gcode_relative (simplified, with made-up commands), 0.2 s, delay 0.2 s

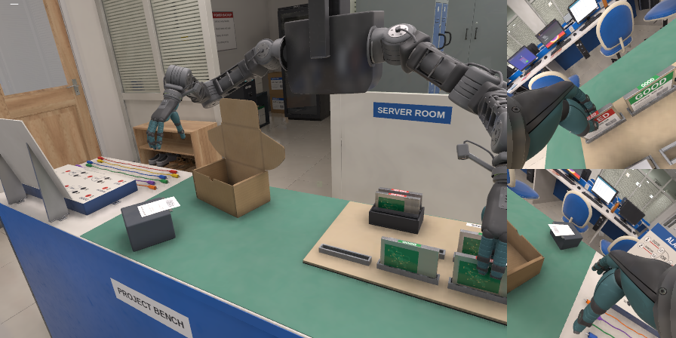R 532 -365 171, 0 0 -100, 100 0 0, 96, tips 15 -12 123, 21 106 124, 4 106 125, -13 107 122. L 681 544 73, -2 0 -100, -100 1 2, 5, tips 15 -38 124, 24 -58 125, 6 -58 125, -10 -40 61. Base. Camera 1264 507 465, -75 -55 -36, -56 82 -10

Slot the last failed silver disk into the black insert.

T2 G91 G1 X-6.5 Y-6.7 Z39.8 A0.0 B0.0 C0.0 S0.0
T2 M100 (thumb) -1.0 1.2 0.8
T2 M100 (ring) 0.0 -0.8 -1.4
